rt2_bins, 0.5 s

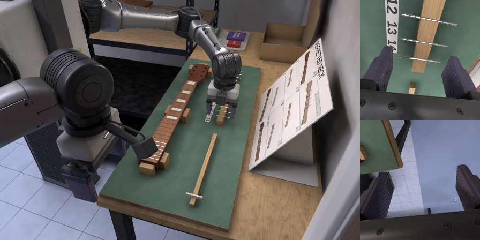R 380 -300 274, 0 0 -100, 0 -100 0, 94. L 514 205 65, -1 0 -100, 100 -2 -1, 71. Base. Camera 606 -572 638, -23 75 -62, 96 29 -1

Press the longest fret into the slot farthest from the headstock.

0 128 128 128 128 128 128 0 128 128 122 128 128 128 62 128 128 128
